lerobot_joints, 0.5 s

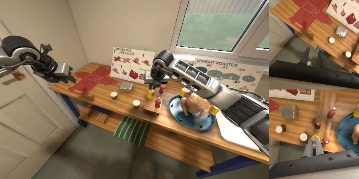R joints 68 18 -63 88 -130 93 51, 546 -46 212, 37 7 -93, 14 -99 -2, 11. L joints 75 79 -66 117 -110 78 46, 466 371 284, 50 7 -86, 14 -99 0, 30. Torso joints 475. Base. Head 6 41. Camera 124 9 556, 75 8 -66, 11 -99 0
{"right_j1.pos": 67.6, "right_j2.pos": 17.7, "right_j3.pos": -63.2, "right_j4.pos": 87.7, "right_j5.pos": -129.9, "right_j6.pos": 92.9, "right_j7.pos": 50.8, "right_grip.pos": 10, "left_j1.pos": 74.6, "left_j2.pos": 79.3, "left_j3.pos": -65.8, "left_j4.pos": 116.7, "left_j5.pos": -109.8, "left_j6.pos": 77.8, "left_j7.pos": 45.6, "left_grip.pos": 27, "t1.pos": 474.9, "forward.pos": 0.0, "left.pos": 0.0, "turn_left.pos": 0.0, "pan.pos": 6.2, "tilt.pos": 41.1}

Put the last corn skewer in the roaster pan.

{"right_j1.pos": 74.0, "right_j2.pos": 28.2, "right_j3.pos": -57.9, "right_j4.pos": 98.2, "right_j5.pos": -119.4, "right_j6.pos": 101.4, "right_j7.pos": 50.3, "right_grip.pos": 0, "left_j1.pos": 74.6, "left_j2.pos": 79.2, "left_j3.pos": -65.8, "left_j4.pos": 116.8, "left_j5.pos": -109.9, "left_j6.pos": 77.9, "left_j7.pos": 45.7, "left_grip.pos": 27, "t1.pos": 475.4, "forward.pos": 0.2, "left.pos": 0.0, "turn_left.pos": 0.0, "pan.pos": 6.2, "tilt.pos": 41.1}
